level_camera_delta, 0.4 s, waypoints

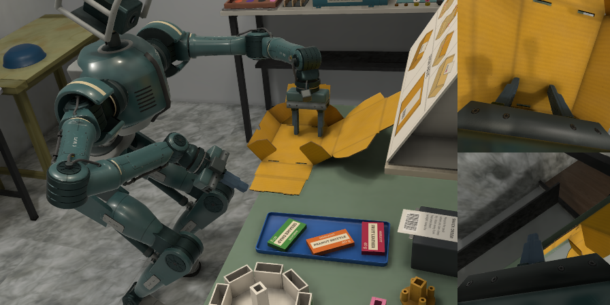R -76 808 1099, 75 66 -5, 39 -38 84, 0. L 121 775 1285, -6 99 -16, -93 0 38, 58. Base. Camera 1529, -7 53 84, 99 14 0

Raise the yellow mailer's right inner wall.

R532460496500500500500 L500511500500500500500 B500500500
